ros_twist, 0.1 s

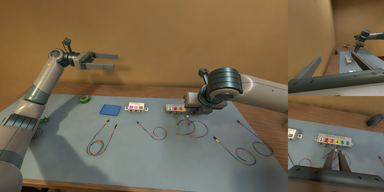R 559 -114 68, 45 7 -89, 14 -99 0, 20. L 670 285 234, 24 -97 -7, -97 -24 4, 128. Camera 139 19 470, 76 16 -62, 21 -98 0

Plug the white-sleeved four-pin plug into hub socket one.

right_twist: {linear: {x: 0.022, y: 0.002, z: -0.076}, angular: {x: 0.02, y: -0.09, z: 0.01}}
right_gripper: {position: 0.020}
left_twist: {linear: {x: 0.000, y: 0.000, z: 0.000}, angular: {x: 0.00, y: 0.00, z: 0.00}}
left_gripper: {position: 0.128}
